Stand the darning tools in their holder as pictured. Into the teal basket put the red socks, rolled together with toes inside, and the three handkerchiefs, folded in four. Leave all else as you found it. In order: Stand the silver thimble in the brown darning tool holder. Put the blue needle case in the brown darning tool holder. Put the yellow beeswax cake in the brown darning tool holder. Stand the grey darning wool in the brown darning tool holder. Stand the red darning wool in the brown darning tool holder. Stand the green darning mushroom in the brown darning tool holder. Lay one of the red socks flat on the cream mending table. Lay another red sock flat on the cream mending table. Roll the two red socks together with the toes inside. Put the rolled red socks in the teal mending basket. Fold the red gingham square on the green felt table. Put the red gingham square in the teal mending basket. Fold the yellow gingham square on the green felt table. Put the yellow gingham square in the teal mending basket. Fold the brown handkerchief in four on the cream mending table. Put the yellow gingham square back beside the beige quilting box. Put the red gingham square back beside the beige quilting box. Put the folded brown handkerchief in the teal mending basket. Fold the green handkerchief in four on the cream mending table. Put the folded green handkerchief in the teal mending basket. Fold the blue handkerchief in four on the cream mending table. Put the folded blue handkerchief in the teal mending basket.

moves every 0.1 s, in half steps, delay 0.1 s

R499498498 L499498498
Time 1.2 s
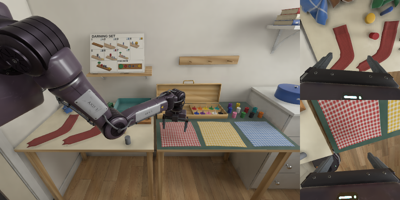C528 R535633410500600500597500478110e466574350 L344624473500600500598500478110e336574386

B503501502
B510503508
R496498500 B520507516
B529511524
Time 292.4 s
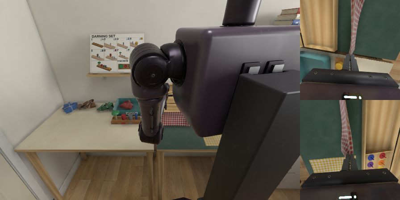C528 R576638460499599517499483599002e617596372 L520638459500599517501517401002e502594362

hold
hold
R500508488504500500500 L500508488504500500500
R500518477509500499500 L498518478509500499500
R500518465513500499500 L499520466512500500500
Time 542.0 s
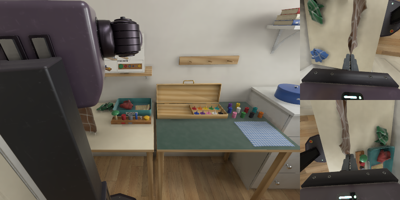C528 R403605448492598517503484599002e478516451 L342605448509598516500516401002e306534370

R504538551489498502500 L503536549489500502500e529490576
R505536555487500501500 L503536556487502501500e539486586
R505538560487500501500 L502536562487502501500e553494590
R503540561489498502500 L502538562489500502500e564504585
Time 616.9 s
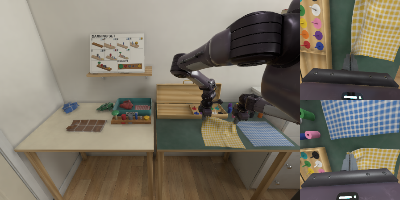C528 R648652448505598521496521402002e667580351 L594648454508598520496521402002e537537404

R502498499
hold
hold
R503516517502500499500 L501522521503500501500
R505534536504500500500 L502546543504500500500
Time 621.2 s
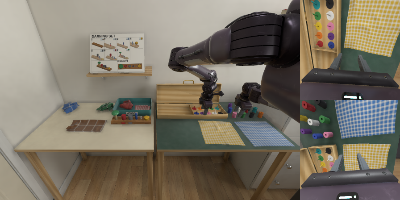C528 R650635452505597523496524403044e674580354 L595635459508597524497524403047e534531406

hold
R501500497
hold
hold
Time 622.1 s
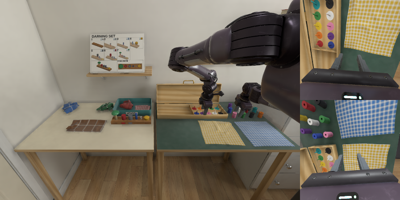C528 R650634452505597524497524403044e674581353 L595635459508597524497524403044e534531406

R538482505509456488500
R549474504511444484500e534502475
R556468500514432480500e538500466
R558462496517424474500
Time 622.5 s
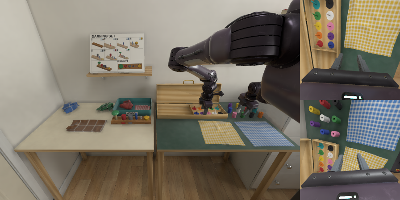C528 R657631453504595532530529409044e680581348 L595635459508597524497524403044e534531406

R557456490516420468500
R554452485515418463500
R544452481514422464500
R535456477512430465500
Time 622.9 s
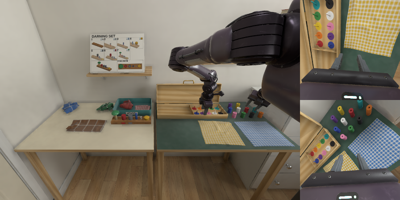C528 R670622451503589545582524448044e689580338 L595635459508597524497524403044e534531406

R527462475509440469500
R519470477505452474500
R511480484503468482500
R505490492502486492500
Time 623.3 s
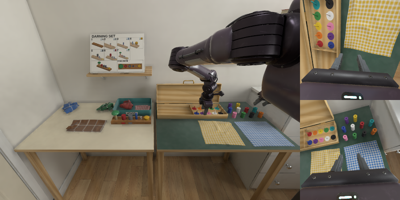C528 R676613447501585552600504492044e695579331 L595635459508597524497524403044e534531406

R501496497501496497500
hold
hold
hold
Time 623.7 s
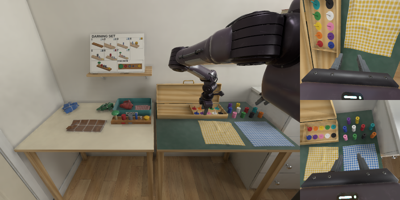C528 R677612446501585553600500499044e697578331 L595635459508597524497524403044e535531406

hold
R498500497
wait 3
L501498497
L507502489498500497500
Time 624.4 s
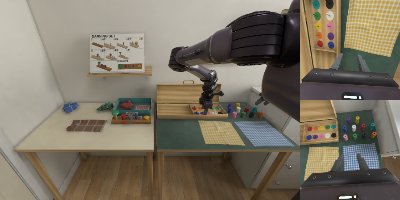C528 R677612446501585553600500499044e697578331 L595635459508597524497524403044e534531406

L519506477493502492500
L531508463489502486500e496524489
Re507500508 L548508451486502476500e488536479
R498498497 L555508440483504471500e483542471
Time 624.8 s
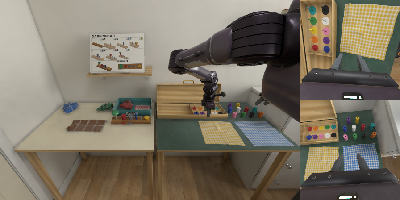C528 R677613446501585553600500499044e697578331 L600636454517597518498518402044e534533404

L562502436482502466500e482546466
L563494433481502460500e480550458
L558484438482502457500e476550451
L551474444484498454500e475550445
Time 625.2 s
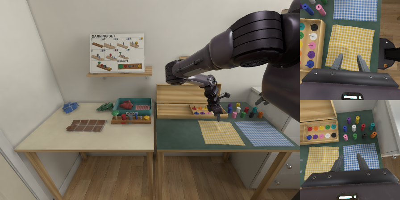C528 R676612446501585553600500499044e698578331 L614636440543590504499505400044e529543397

L540466453488496452500e472548437
L524458465493494453500e470542434
L507454477497494455500e471538431
L492452486501492458500e473532430
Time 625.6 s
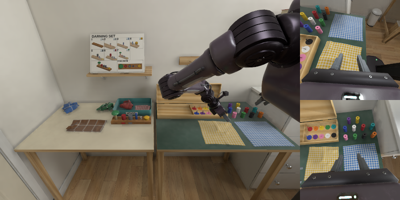C528 R676612446501585553600500499044e698578331 L621628431571571500503497400044e523553383

L479452492504490463500e473524430
L467456496507490468500e475516434
L458458499509490472500e477510437
L456462500509490476500e479504445
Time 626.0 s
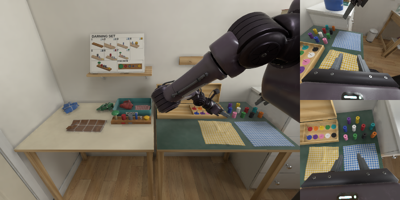C528 R676612446501585553600500499044e698578331 L616619430587550507509499400044e516559367

L456466500509490481500e481502453
L461472500510492485500e486500460
L468478500510494489500e489498469
L477482500508496493500e492498479
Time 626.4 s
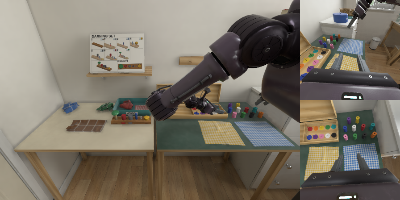C528 R676612446501585553600500499044e698578331 L606612431591537517516504401044e512559356

L486488499504498495500e496500489
L494494497e501500497
hold
hold
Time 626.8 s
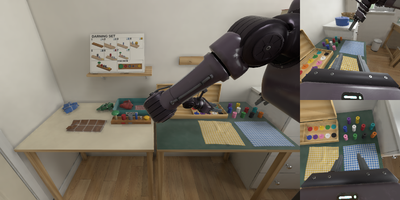C528 R676612446501585553600500499044e698578331 L603610431592534519518507402044e510558352

hold
hold
R501504497e498508504 L502506499e502508503
R501518497e498522504 L502518499e502520503
R502534499e498536504 L501534497e501534502
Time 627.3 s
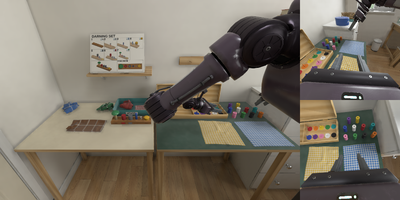C528 R676613446501585553600500499044e698578331 L603611431592534519518507402044e510559352

R502546499e504540502 L501546497e502544503
R499550498e508540502 L501550497e505546504
R501546497e504540502 L501544497e504544502
R501540497e499542503 L501540497e501542502
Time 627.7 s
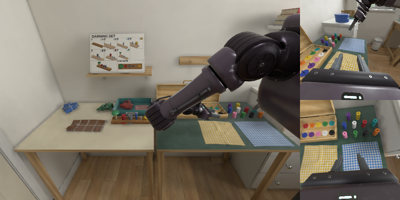C528 R676624446501585553600500499044e699586331 L603621431592534519518506402044e511567353

R501540497e499542503 L501540497e502542503
R501538497e498542504 L501538497e502542503
R501530497e491544505 L502528499e498538501
R500514500e487534505 L502514499e497526502
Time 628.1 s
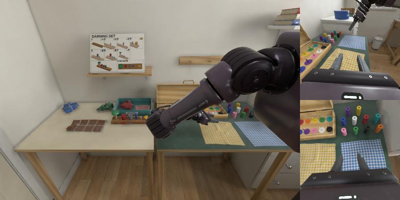C528 R676633446501585553600500499044e699595331 L603630431592534519518506402044e511577353

hold
hold
hold
L501500497
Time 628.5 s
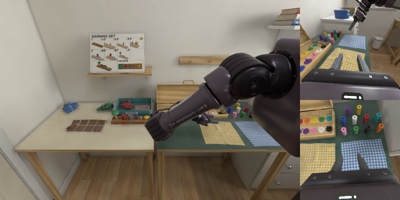C528 R676634446501585553600500499044e697600331 L603631431592534519518507402044e510580353

hold
B500502500
R501498497 B501507500
B501515500
B502522500
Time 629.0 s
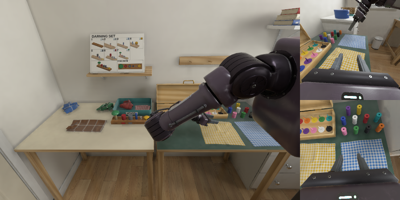C528 R676634446500585553600500499044e696600332 L603631431592534519518507402044e509580353

B502528500
R495498499 B503534500
B504540500
B504545500
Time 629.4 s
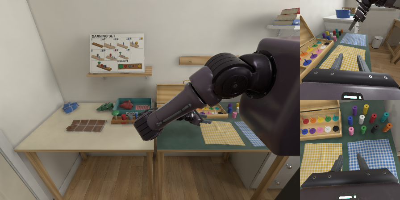C528 R663634447500585553600500499044e684600333 L590631432592534519518506402044e497580354

B504549500
B504553500
B505557500
B505560500
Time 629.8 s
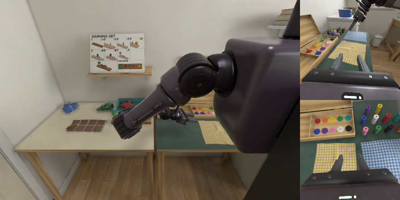C528 R642634449500585553600500499044e663600335 L569631434592534519518506402044e476580356

B505562501
B505564501
B506565500
B506564500
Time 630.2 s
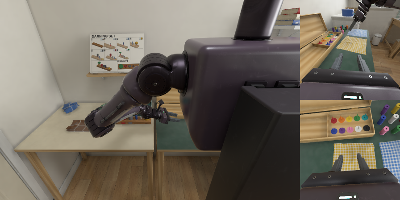C528 R615634452500585553600500499044e636600338 L542631437592534519518506402044e449580358

B506564500
B505563500
B505561500
B505559500
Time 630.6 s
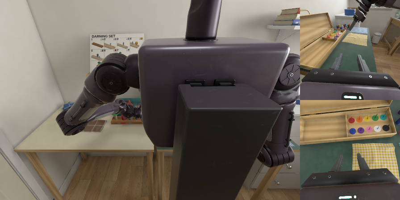C528 R586634455501585553600500499044e608600340 L513631440592534519518506402044e420580362

B505556500
B504552500
B504547500
B504542500
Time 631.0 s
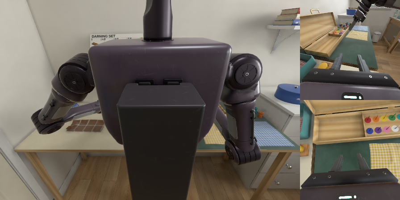C528 R561634457501585553600500499044e583600343 L488631442592534519518506402044e396580364

B503537500
B503531500
B502525500
B502519500
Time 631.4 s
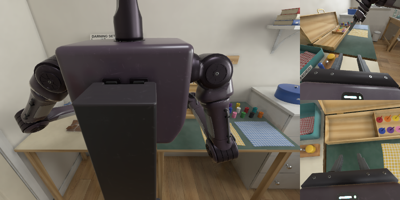C528 R545634459501585553600500499044e566600344 L472631444592534519518506402044e379580366

B501512500
B500505500
B502505500
B507512500
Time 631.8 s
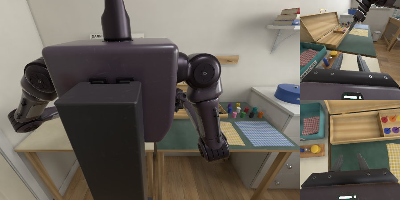C528 R539634460501585553600500499044e560600345 L466631444592534519518506402044e373580366

B512522500
B517532500
B522541500
B526548501
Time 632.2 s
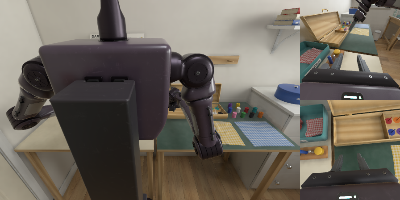C528 R532634464500585553600501499044e552600350 L459631449592534519518507402044e365580371

B529553501
B531556500
B531557499
B531556500
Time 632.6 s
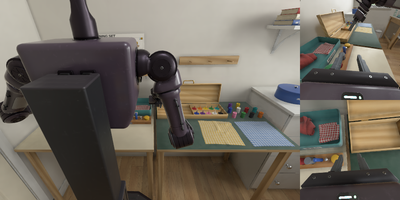C528 R508634477500585553600500499044e529600363 L435631462592534519518506402044e342580384

B530555500
B527550500
B524545500
B520537500
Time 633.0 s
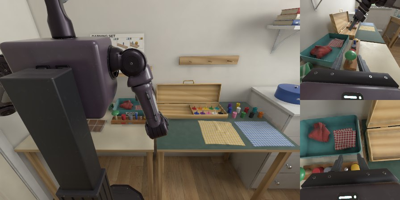C528 R484634491501585553600500499044e506600376 L411631476592534519518506402044e318580397

B516529500
B511519500
B505509500
hold
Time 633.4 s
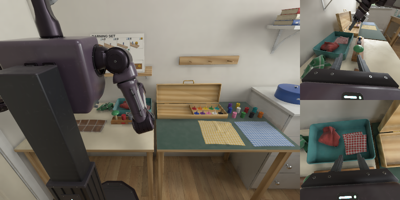C528 R471634498501585553600500499044e492600383 L397631483592534519518506402044e305580404

hold
hold
hold
hold
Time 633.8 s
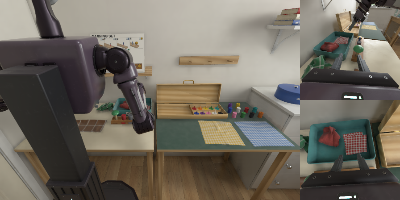C528 R471634498500585553600500499044e492600383 L398631482592534519518507402044e305580404

hold
hold
hold
hold
